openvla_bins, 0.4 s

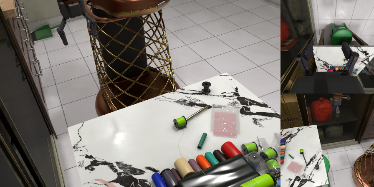R -197 -180 931, 11 79 60, 90 -33 27, 86. Camera 1281, -11 -78 -61

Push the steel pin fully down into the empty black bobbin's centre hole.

174 153 115 102 93 96 81
